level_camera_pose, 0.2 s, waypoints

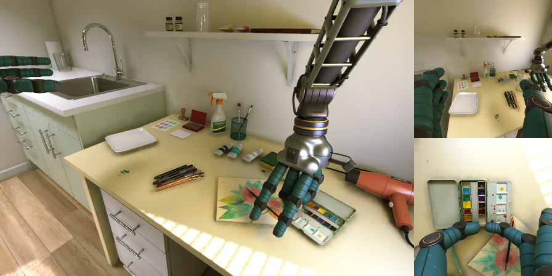R 291 474 487, 2 99 -16, -81 -7 -59, 10, tips 0 -22 209, 37 157 213, 0 17 211, -37 163 208. L -487 133 653, 79 10 61, 61 1 -79, 202, tips 0 120 232, 37 -117 234, 0 -117 234, -37 -117 234. Camera 492, 1 45 89, 100 -1 0
R573618372502599484419493441010t500500500i500500500m500500500r500500500 L378533413579510561561501421202t500500500i500500500m500500500r500500500

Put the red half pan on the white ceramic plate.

R573619372502599484419493441000t500502498i500499501m500497497r500490508
